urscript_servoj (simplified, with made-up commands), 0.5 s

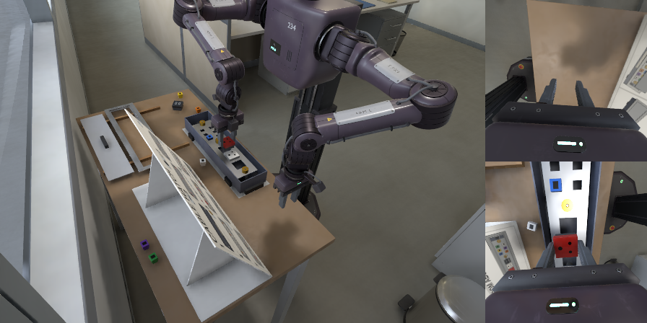R joints 94 6 -110 102 -70 0 93, 369 31 103, 0 -1 -100, -100 -4 0, 44. L joints 105 83 -125 119 -71 -8 34, 348 368 93, 0 0 -100, 100 0 0, 38. Torso joints 770. Base. Camera 841 774 830, -43 -58 -69, -83 55 6
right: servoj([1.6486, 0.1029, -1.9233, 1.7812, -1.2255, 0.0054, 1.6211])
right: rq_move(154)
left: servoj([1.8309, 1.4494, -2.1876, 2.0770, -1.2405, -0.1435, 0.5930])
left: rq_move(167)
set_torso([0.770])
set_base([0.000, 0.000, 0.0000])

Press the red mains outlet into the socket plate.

right: servoj([1.6360, -0.1443, -1.9269, 1.5574, -1.2061, 0.0721, 1.7013])
right: rq_move(176)
left: servoj([1.8280, 1.4442, -2.1893, 2.0766, -1.2352, -0.1455, 0.5968])
set_torso([0.772])
